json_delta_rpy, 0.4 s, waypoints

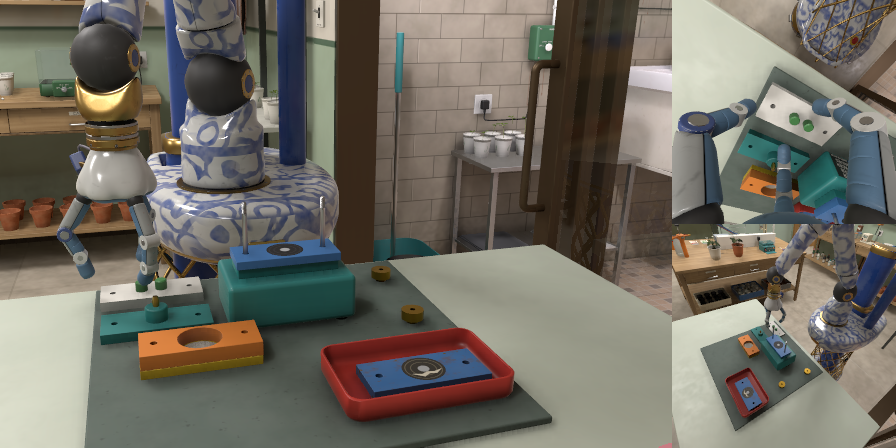R 367 -171 57, 0 0 -100, 1 100 0, 72, tips 0 -43 146, 38 22 146, -38 22 146. Base. Camera 1204 -159 365, -91 29 -30, 30 95 1

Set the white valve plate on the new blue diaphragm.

{"arm": {"position": {"x": 0.3, "y": -0.4, "z": -31.4}, "thumb": {"thumb_x": 0.0, "thumb_y": 0.9, "thumb_z": 0.0}, "index": {"index_x": -1.1, "index_y": -0.6, "index_z": 0.0}, "middle": {"middle_x": 1.0, "middle_y": -1.0, "middle_z": 0.0}}, "base": {"forward": 0.1, "left": 0.2, "turn_left": 0.0}}
